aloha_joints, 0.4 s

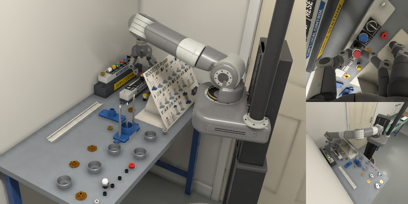R joints 13 74 -63 77 41 81 64, 490 -489 964, -4 -1 -100, -98 -20 5, 22, tips 0 -24 175, 30 95 176, 0 21 177, -30 95 176. Torso joints 892. Base. Camera 140 1292 1903, 13 -84 -53, -98 -19 6
[0.233, 1.292, -1.106, 1.350, 0.716, 1.419, 1.112, 0.15, 0.000, -0.024, 0.175, 0.030, 0.095, 0.176, 0.000, 0.021, 0.177, -0.030, 0.095, 0.176, 0.892, 0.000, 0.000, 0.000]

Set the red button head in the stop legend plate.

[0.240, 1.312, -1.118, 1.342, 0.739, 1.421, 1.107, 0.05, 0.000, -0.015, 0.173, 0.030, 0.094, 0.176, 0.000, 0.008, 0.172, -0.030, 0.094, 0.176, 0.893, 0.000, 0.000, 0.000]
